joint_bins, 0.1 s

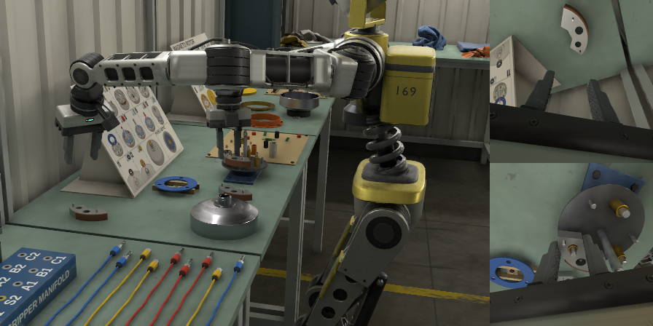R joints 73 18 -84 101 -100 88 -39, 373 12 57, -7 12 -99, -86 -52 0, 33. L joints 101 49 -110 57 -66 68 -36, 598 382 137, 26 -21 -94, 63 78 0, 48. Torso joints 430. Base. Camera -89 1574 560, 25 -92 -31, -96 -27 3

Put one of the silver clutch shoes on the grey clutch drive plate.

127 128 127 128 127 127 128 0 128 128 128 128 128 128 128 111 128 128 128 128
